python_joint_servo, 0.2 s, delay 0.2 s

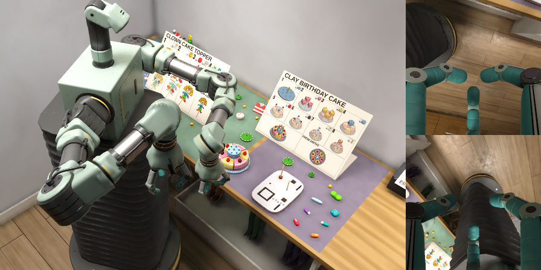R joints 130 67 -97 124 -110 133 8, 331 -329 1172, 1 0 -100, -100 -5 -1, 53, tips 0 -35 147, 30 17 147, -30 18 146. L joints 85 -9 -91 84 -138 121 66, 421 -119 945, 5 15 -99, 97 24 8, 22, tips 0 19 132, 16 -9 132, -16 -9 132. Torso joints 392. Base. Camera 552 -1004 2018, -14 72 -68, 97 23 4
right.servo_j([2.272, 1.176, -1.698, 2.171, -1.912, 2.326, 0.140])
right.gripper.move(0.053)
right.move_thumb(0.000, -0.035, 0.147)
right.move_index(0.030, 0.017, 0.147)
right.move_middle(-0.030, 0.018, 0.146)
left.servo_j([1.492, -0.166, -1.591, 1.468, -2.412, 2.112, 1.160])
left.gripper.move(0.022)
left.move_thumb(0.000, 0.019, 0.132)
left.move_index(0.016, -0.009, 0.132)
left.move_middle(-0.016, -0.009, 0.132)
torso.move(0.392)
base.move(0.000, 0.000, 0.000)

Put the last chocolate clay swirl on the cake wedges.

left.servo_j([1.495, -0.134, -1.589, 1.507, -2.410, 2.115, 1.165])
left.gripper.move(0.027)
left.move_thumb(0.000, 0.022, 0.132)
left.move_index(0.019, -0.011, 0.132)
left.move_middle(-0.019, -0.011, 0.132)
